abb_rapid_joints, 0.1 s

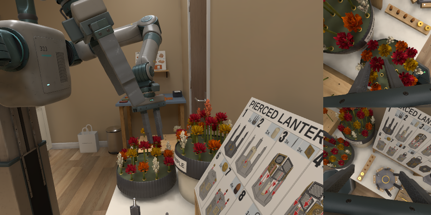R joints 103 78 -83 125 -85 84 -158, 514 -391 417, 34 16 -93, 43 -90 0, 128. L joints 106 5 -126 110 82 -45 59, 525 -61 182, 15 -16 -98, -75 -67 0, 38. Torso joints 842. Base. Camera 613 -780 475, -8 97 -23, 100 7 -5
T_ROB_R: MoveAbsJ [103.1,78.4,-83.2,125.2,-85.0,83.7,-157.6], vmax, fine, tool0;
T_ROB_R: g_MoveTo 128.0;
T_ROB_L: MoveAbsJ [106.3,5.1,-126.3,110.0,81.8,-45.3,58.5], vmax, fine, tool0;
T_ROB_L: g_MoveTo 38.3;
Set_torso [842.4];
Set_base [0.0,0.0,0.0];

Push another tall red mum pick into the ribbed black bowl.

T_ROB_R: MoveAbsJ [103.1,78.4,-83.2,125.2,-85.0,83.8,-157.7], vmax, fine, tool0;
T_ROB_L: MoveAbsJ [106.2,5.1,-126.3,109.9,81.8,-45.3,58.4], vmax, fine, tool0;
T_ROB_L: g_MoveTo 49.3;
Set_base [0.1,0.1,0.0];
